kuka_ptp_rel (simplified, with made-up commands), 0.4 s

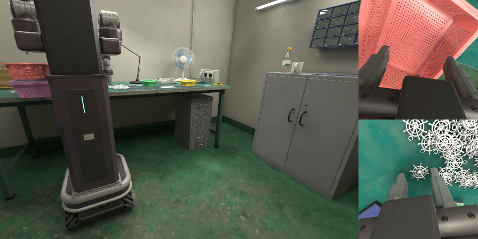R joints -1 78 13 47 0 42 71, 577 -183 779, -2 0 -100, -94 -34 2, 41. L joints 11 7 23 126 0 25 0, 327 240 1013, -1 0 -100, 19 -98 0, 94. Torso joints 767. Base. Camera -1107 -64 963, 84 -43 -32, -45 -89 2

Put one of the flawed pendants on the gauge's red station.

R: PTP_REL {A1 0.18, A2 -0.12, A3 0.27, A4 0.06, A5 0.30, A6 -0.07, A7 39.30}
